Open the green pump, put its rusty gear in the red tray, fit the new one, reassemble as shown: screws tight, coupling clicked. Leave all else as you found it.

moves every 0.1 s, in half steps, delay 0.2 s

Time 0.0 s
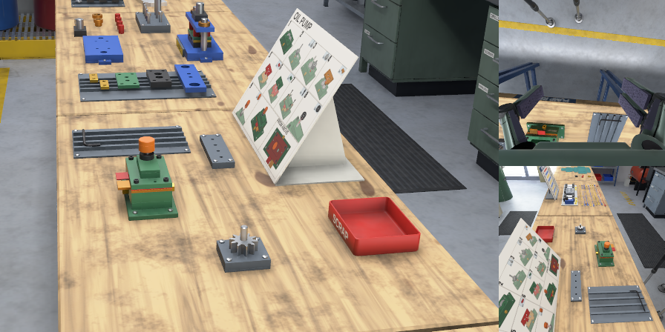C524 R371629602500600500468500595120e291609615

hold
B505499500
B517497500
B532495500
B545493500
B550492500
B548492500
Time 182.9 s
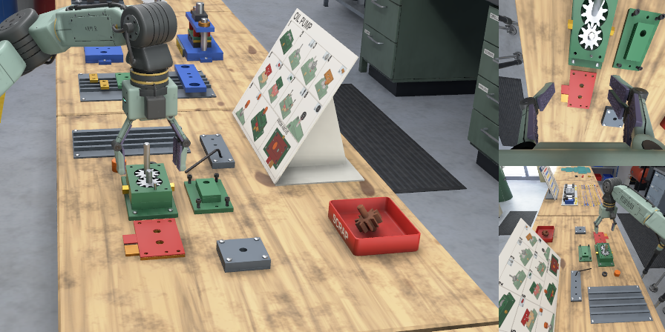C524 R464643559500600500594500534099e399605617

R507528445499508498500e533506481
R507528452500508500500e531506482
R506524462500508500500
R504520473499508498500
R502518484499508498500
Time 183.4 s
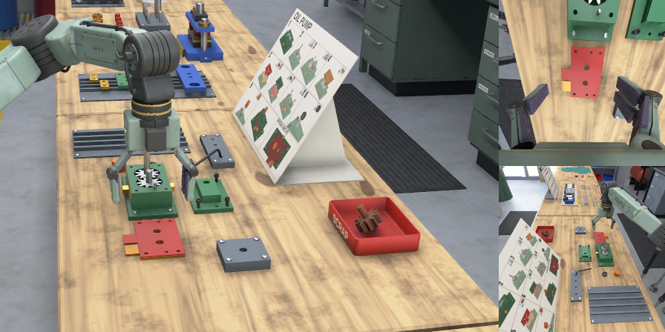C524 R466650546500600501596500528108e407606613

R500512493
R501506497500502500500
hold
hold
hold
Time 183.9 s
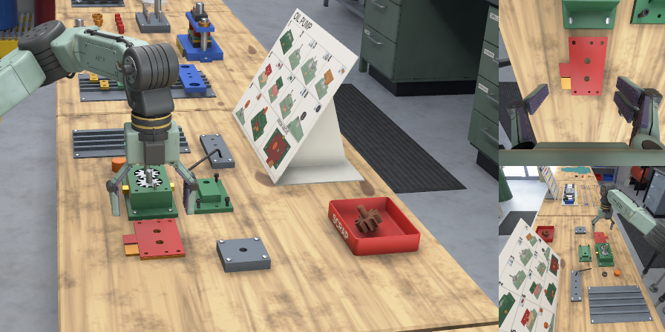C524 R467654543500600500597500523108e410608612

R500514500
R500532500
R500550500e502516506
R500558500
R500548500
R500534500
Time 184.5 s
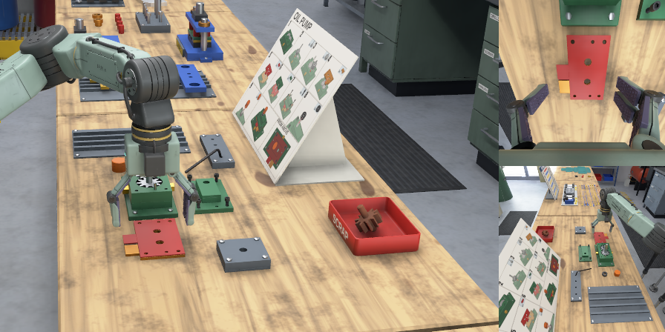C524 R467660543500600500597500523108e411610612

R500520500
R500508500
hold
hold
R500500500498500501460
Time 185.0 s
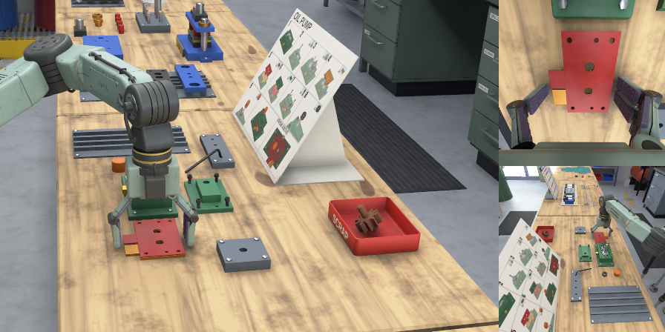C524 R467668542500600500597500523108e411614614

R500500500498500501460
R500500500500500500460
R500500500500500500460
R500500500500500500460
R500500500500500500490
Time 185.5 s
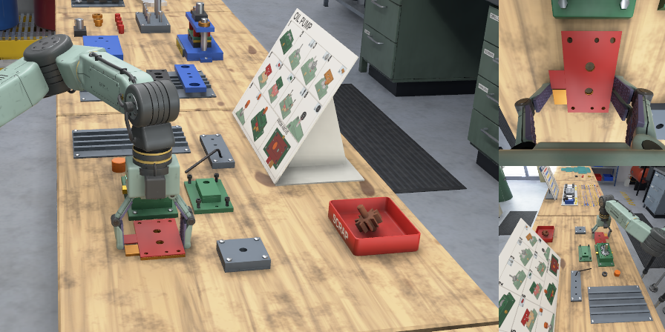C524 R467668542500600500597500523097e411615614

R500500500500500500490
R500500500500500500490
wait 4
R500478500
R498452504e492474496
R494422521e478462500
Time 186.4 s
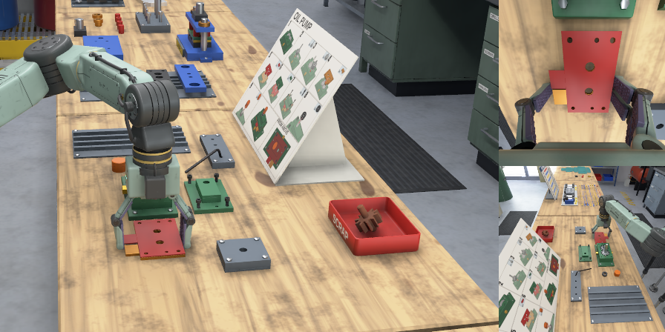C524 R467668543499600500597501523097e411614614

R492402542e465462509
R487404564e454470518
R482414582e445478525
R480428593e440486528
R478438604e438494529
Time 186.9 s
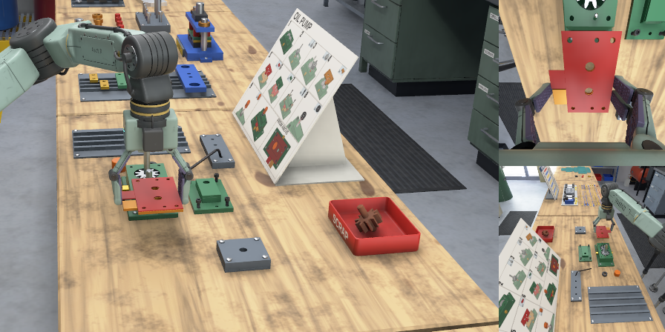C524 R464646553500600499597500523097e401606617

R477460606e439504531
R479482603e443514530
R484510570e461520524
R493530536e478522517
R498526511e491512508
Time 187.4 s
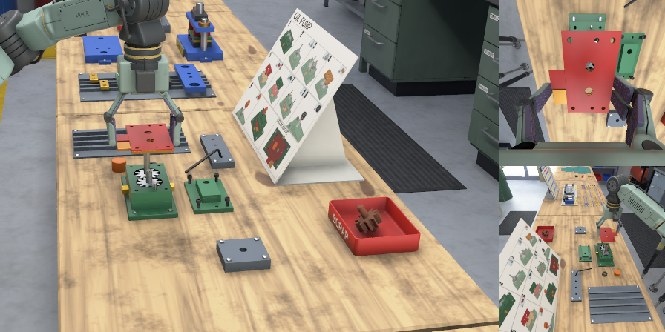C524 R458636580500600499597500523097e385609625

R499510503
R500500500502500499500
hold
hold
hold
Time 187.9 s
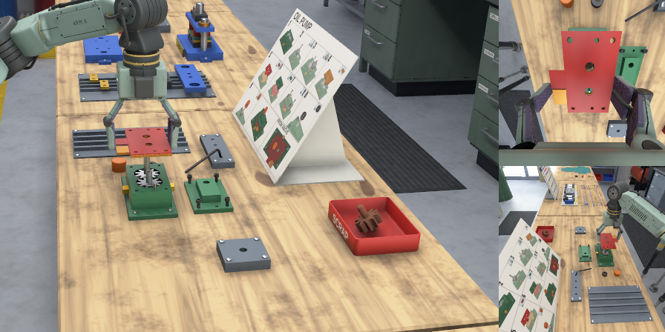C524 R457640583500600500597500523097e384610626

R500498500
R499500498
R499504498
R500506500
R500508500
R500508500e492490498
R500508500e486482497
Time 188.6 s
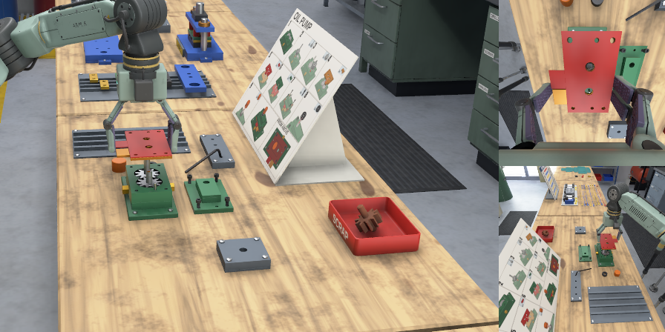C524 R457642583500600500597500523097e384611626

R500506500e488482496
R500508500e492490498
R500508500e496496501
R497508499e497502502
R499508498e498502501
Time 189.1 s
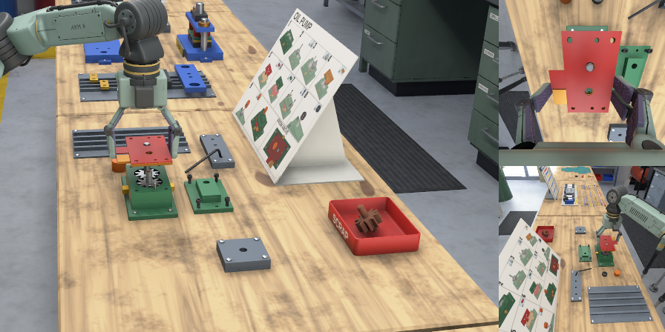C524 R457645583500600500597500523097e382609626

R500508500
R500506500
R500508500
R500508500
R500508500
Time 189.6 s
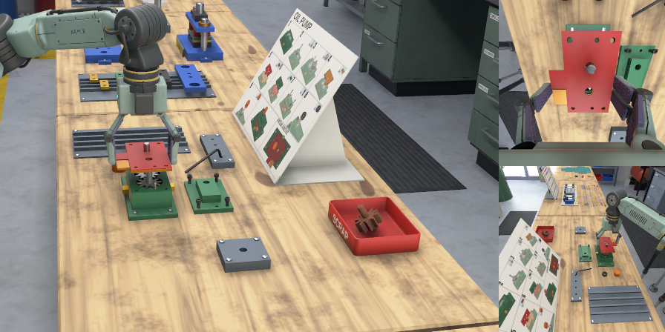C524 R457648583500600500597500523097e381610627

R500508500
R500508500
R500508500
R498508501
R498506501
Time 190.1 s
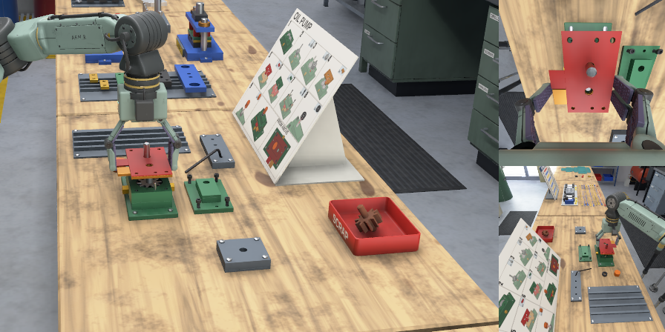C524 R457651583500600500597500523097e382612627

R500506500
R500508500
R499508498
R499508498
R500508500
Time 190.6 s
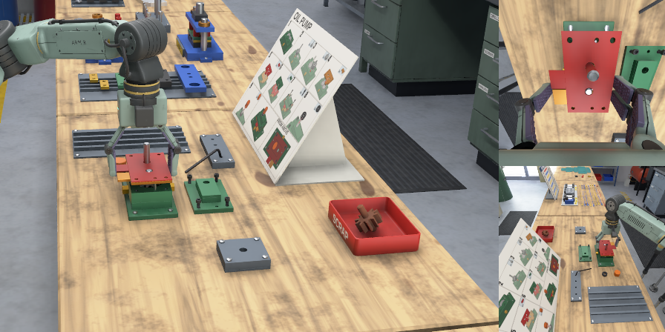C524 R457654583500600500597500523097e381613628

R500508500
R500508500e497496499
R500508500
R500504500
hold
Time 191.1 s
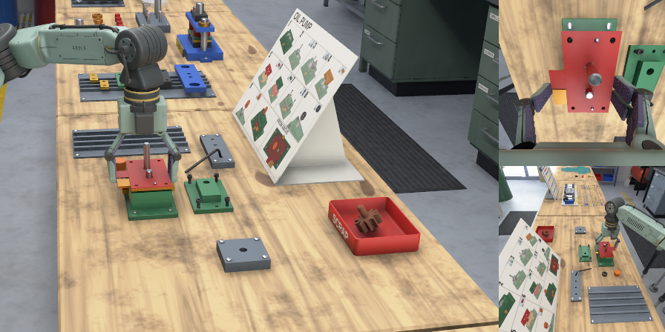C524 R457657583500600500597500523097e381614628

hold
R500498500
hold
hold
hold
R500500500500500500511
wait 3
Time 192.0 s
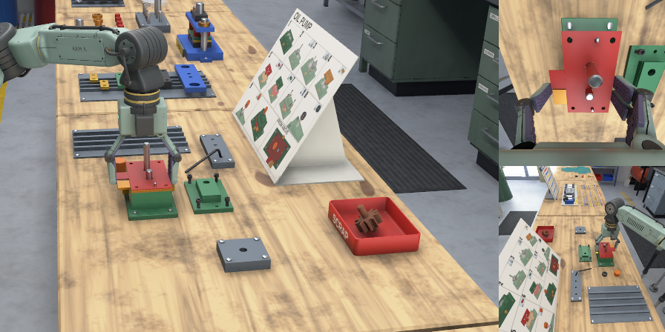C524 R457657583500600500597500523099e381614628

hold
hold
R500472500
R500440500500500500460
R503404501500500500460e504452481
R514388503500500500460e514442471
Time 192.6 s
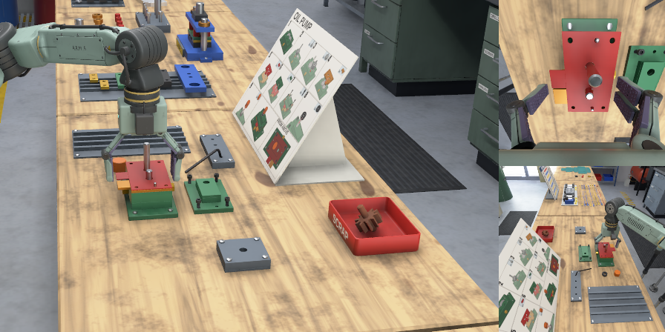C524 R457653583500600500597500523108e382612627

R558426512500500500460e548464468
R605484524500500500460e580492466
R621534527500500500465e587516468
R612562524502500499500e579532474
R576568517e553534486
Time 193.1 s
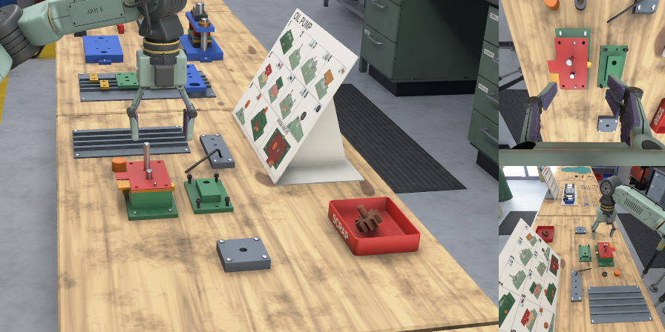C524 R469636586500600499597500523079e391604621

R541560511e525528498
R518538505
R506518501
hold
hold
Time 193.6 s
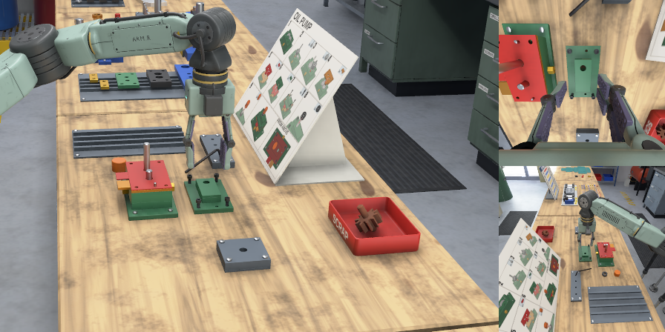C524 R487650590500600500597500523053e404611618

hold
R503526501
R503552501
R501560502
R500550500e497522509
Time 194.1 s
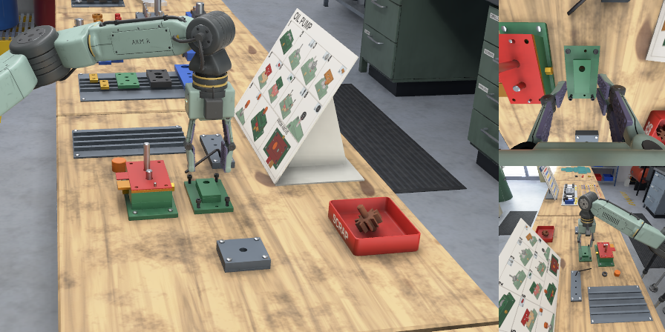C524 R487655590500600500597500523053e404615619

R500530500e498508504
R500512500
hold
hold
R501500502500500500460
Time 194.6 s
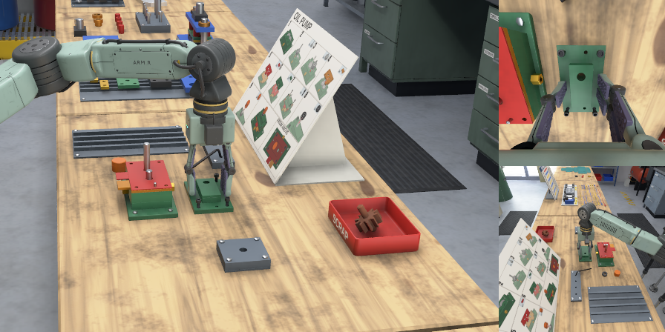C524 R488664590500600500597500523053e403618620

R501500502500500500460
R500500500500500500460
R499500498500500500460
R500500500500500500460
hold
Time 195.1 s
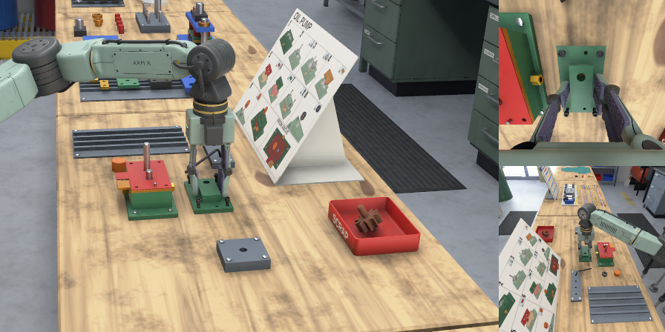C524 R488664590500600500597500523037e404618620

hold
hold
hold
hold
R500472500
R500438500
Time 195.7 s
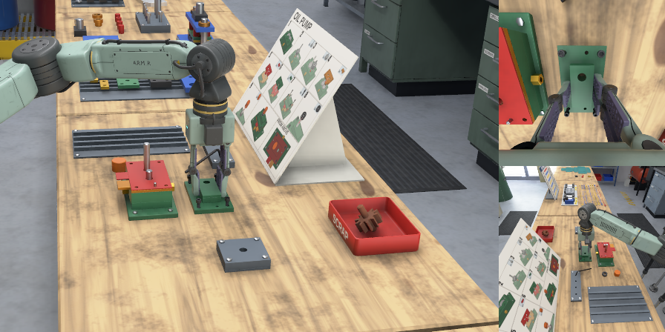C524 R488664590500600500597500523036e404618620

R499396498e503448479
R489368498e498436475
R453374495e470440491
R413404493e437454513
R386436492e416470529
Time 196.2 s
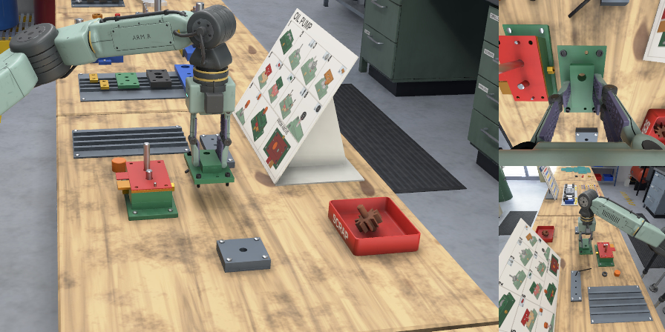C524 R486641590500600500597500523036e401606617

R382464489e411484533
R413502493e432502528
R456530498e464516519
R486528500e488514511
R494512499e498506504
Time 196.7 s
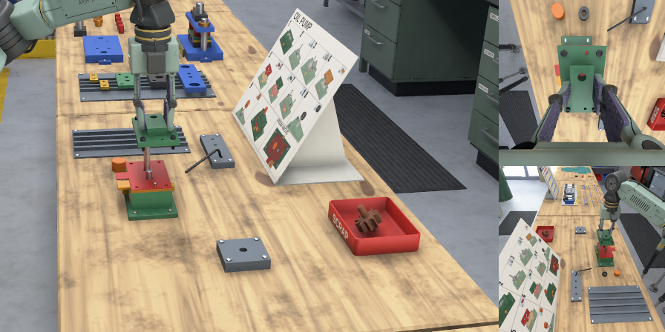C524 R460632587501600501597499523036e383603624

R499498498
R500496500
hold
hold
hold
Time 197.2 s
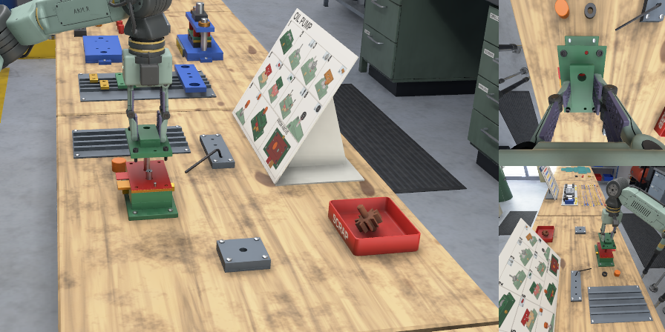C524 R459636587500600500597500523036e382605624

R500496500
R500500500
R497502499
R497504499
R500504500
R500506500
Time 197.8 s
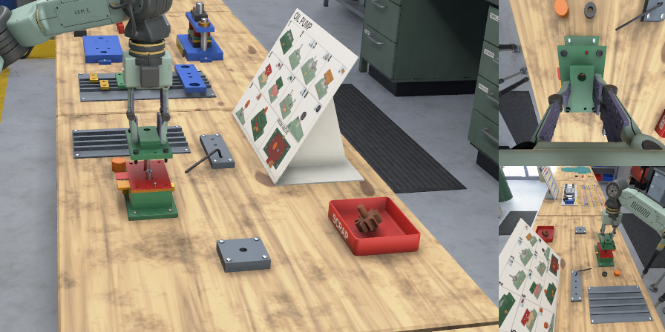C524 R459637587500600500597500523036e382606625

R499504498
R499504498
R500504500
R498506501e496498501
R498504501
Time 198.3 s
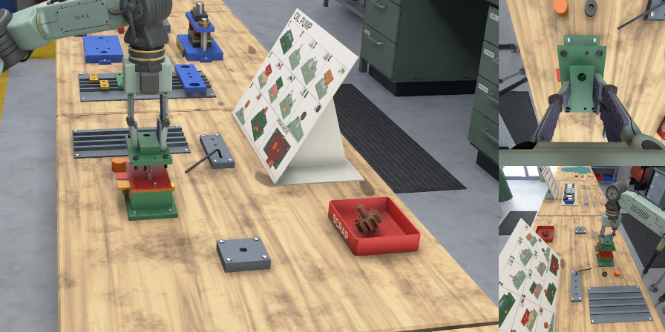C524 R459640587500600500597500523036e382607625

R500504500
R500504500
R499504498
R499504498
R500506500
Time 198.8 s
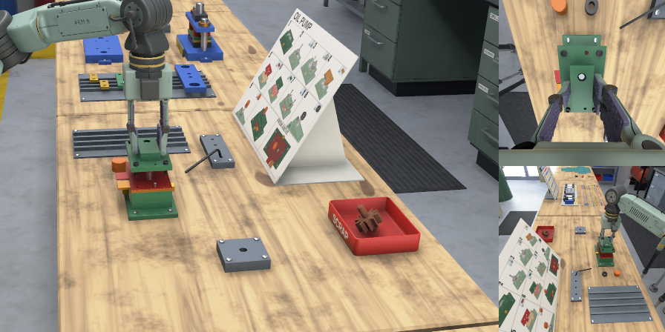C524 R459643587500600500597500523036e382608626

R500506500
R498504501
R498504501
R499504498
R499504498
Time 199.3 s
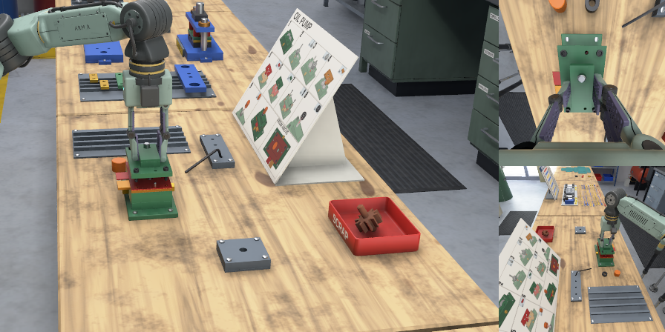C524 R459646587500600500597500523036e381610627

R500504500
R500506500
R500506500
R500504500
R500502500e497496499
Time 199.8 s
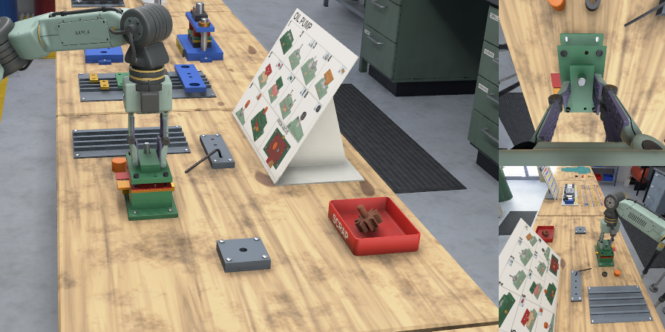C524 R459649587500600500597500523036e381611627

R500504500e497498499
R499504498e498502501
Re498502501
hold
hold
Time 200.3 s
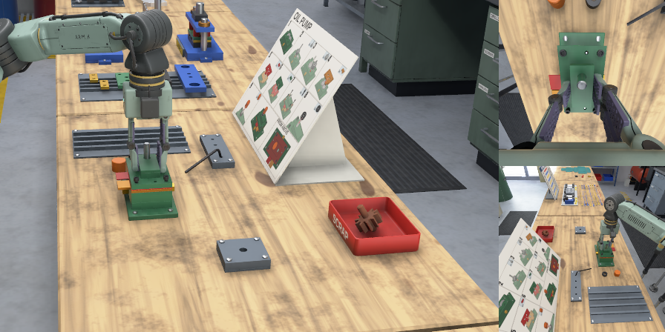C524 R459651587500600500597500523036e381612627

hold
R500494500
hold
hold
hold
R500500500500500500516
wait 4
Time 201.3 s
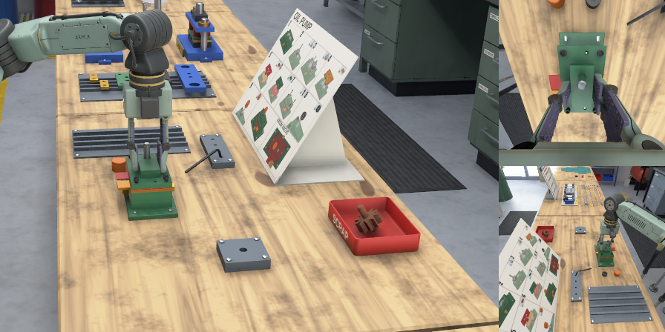C524 R459651587500600500597500523039e381612627

hold
hold
hold
R500480500
R501456502500502500464
R509432513503512498500e506470487
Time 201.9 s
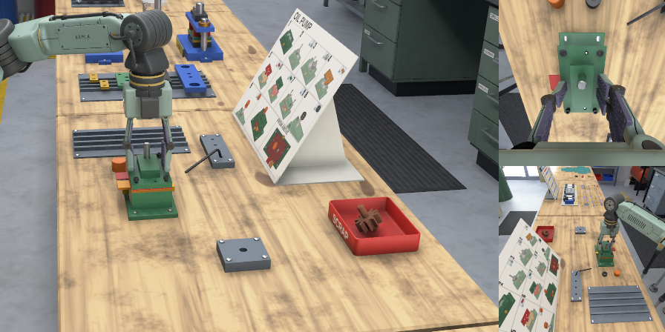C524 R459651587500600500597500523052e381612627

R519428533505526497500e507470486
R542460563507544493500e514498496
R560504590512558489500e516528506
R568532602516564492500e516538509
R568540602519564492500e517538508
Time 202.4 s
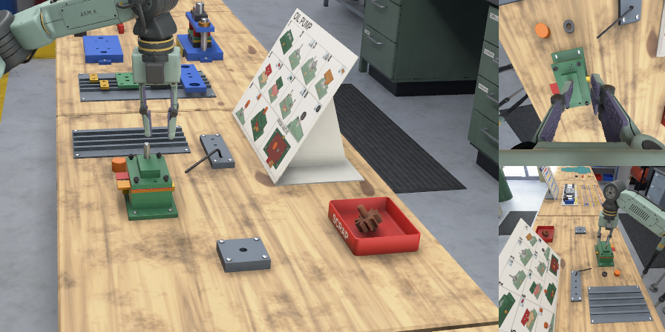C524 R467638600506600505600494492022e384610626

R563546595519564492500e513536508
R559550588520562494500e507532507
R545544568523562494500e498528508
R533536546523560494500e492524510
R516522521514536496500
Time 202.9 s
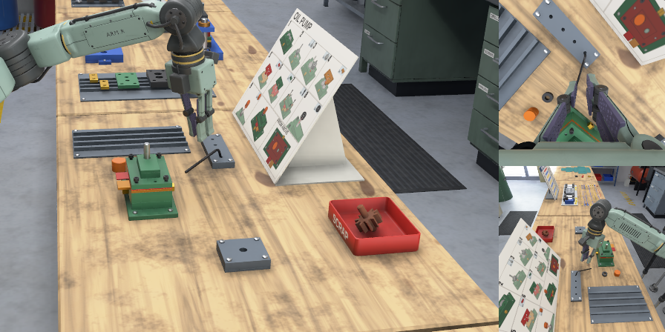C524 R482648623515598514581496441016e388617627

R506512508
R501506502502502499500
hold
hold
hold
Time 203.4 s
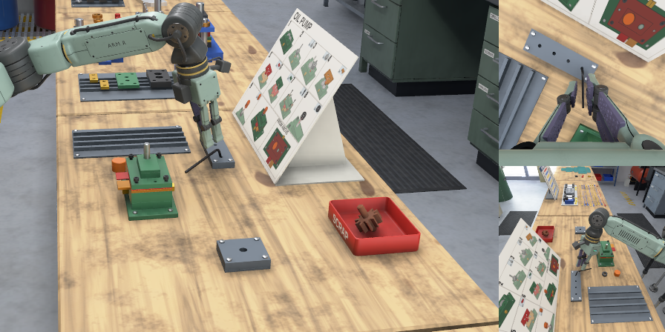C524 R485653627521596518565500424016e387621628

R502516499508496494500
R504532495518494491500
R506538498513496494500
R506532506
R506522506
R504510502
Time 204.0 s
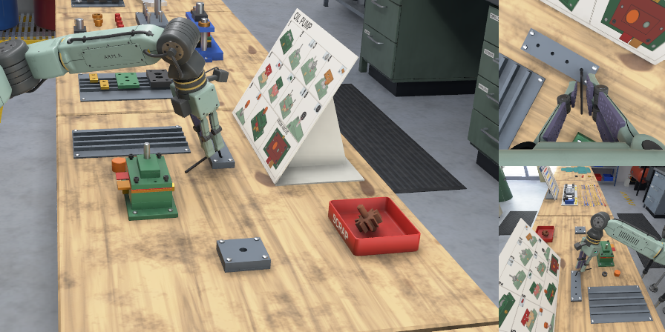C524 R486658627524593526568503426016e385623629

hold
hold
R498500501502500499484
hold
hold
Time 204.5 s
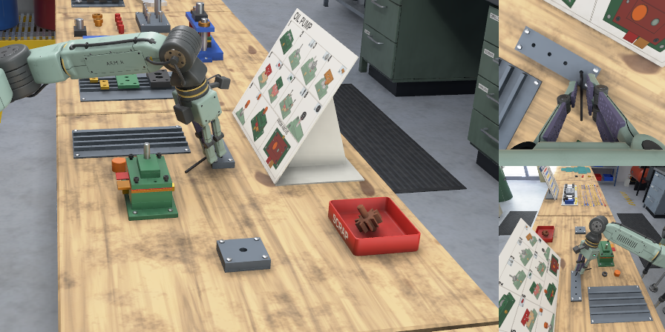C524 R487661628524593526568503426016e386624630

hold
hold
hold
hold
hold
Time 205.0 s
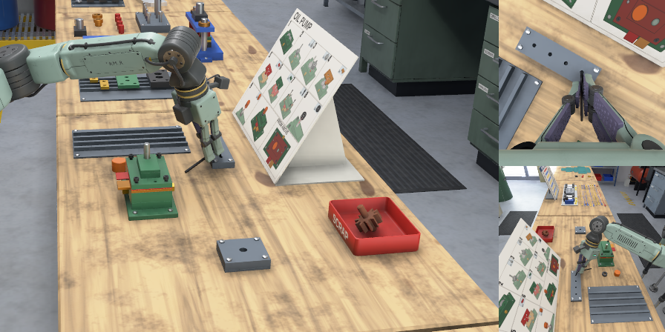C524 R486661628524593527568504426004e385624630

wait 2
R496476493497494499500
R490454485493482497500e498474494
R487448477483448489500e502470492
R485456474472414483500e507480493
R483460471469398482500e507484493
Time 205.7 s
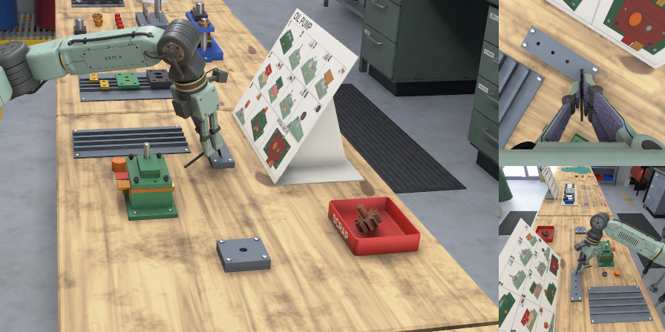C524 R485656626524594526572501431004e385622629

R477464469470394484500e507482493
R473466467472394483500e499482496
R470466469473390484500e495482496
R468472473472390487500e491482497
R467474476473392489500e489482498
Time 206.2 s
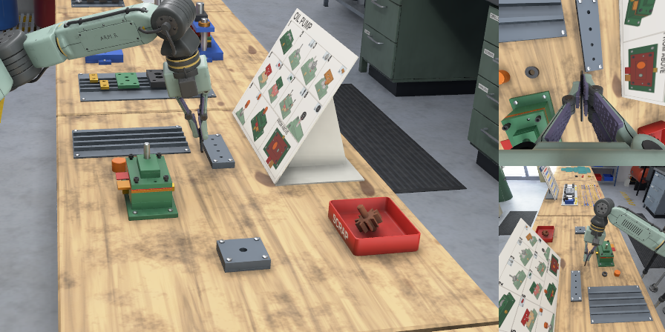C524 R479644617518596520593476529004e386615627

R464476478476392489500e484480498
R461478481477390491500e478480500
R459482482478392493500e476478499
R455484482479390494500e468476499
R449488481481388496500e463476498
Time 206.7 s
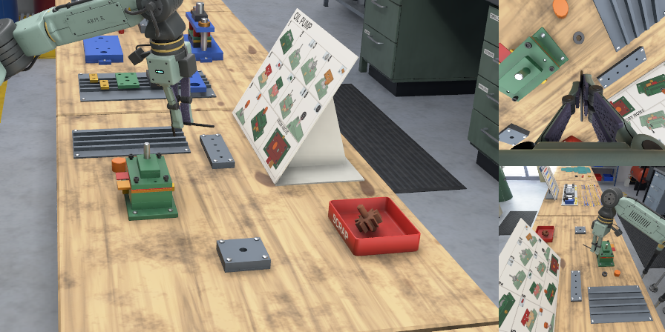C524 R469637611512598513519485597004e381610627

R446490481483388497500e456474498
R445496479484390498500e452470496
R445500479486390500500e450468493
R449508481487388502500e450468490
R457514486488392503500e462486497
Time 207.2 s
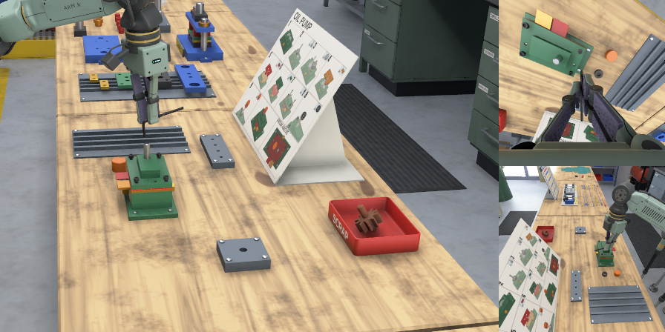C524 R457635606506600507431499572004e371604626

R467522491489398502500e473502503
R481524496492416503500
R492518498495450503500
R497510499
R500504500500498500500
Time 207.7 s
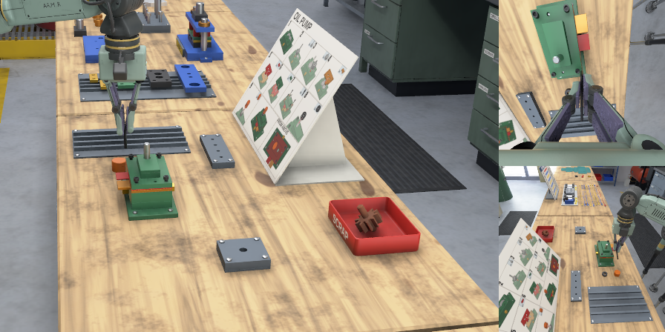C524 R446640602500600500402500481004e361600625

R500502500
hold
hold
hold
R510502508497500499500
R518506512494500499500
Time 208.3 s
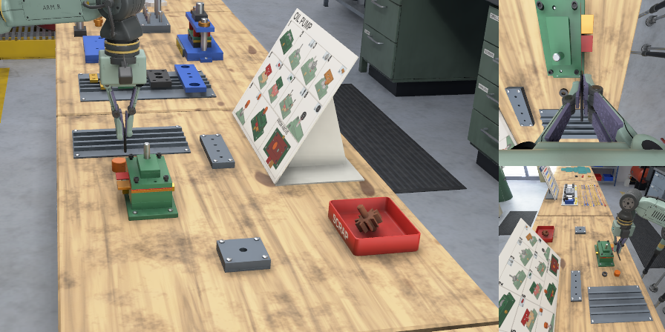C524 R446641602500600500402500478004e361600625

R514506507496506501500
R507504503498510501500
R502508499
R500514500
R500512500
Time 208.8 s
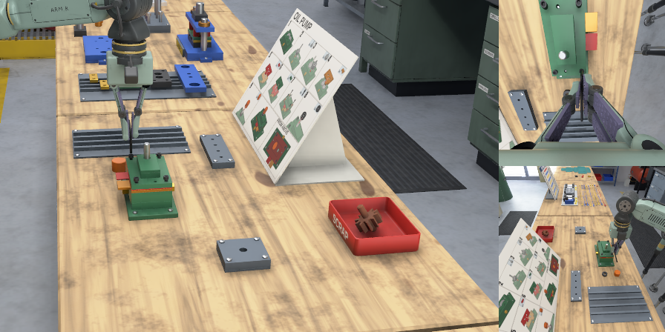C524 R449642603500600497402499482004e363602626

hold
hold
R507502500500544500500e513514506
R513502498500586500500
R517502496500602500500
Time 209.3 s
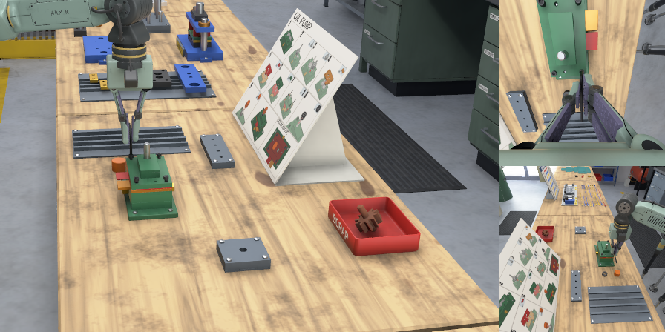C524 R449644603500600497400499494004e364604627

R516502494500604500500e535536510
R513502491499602498500e519506499
R511502488499602498500e515500497
R509502484500604500500e517500496
R506502484500604500500e515500497
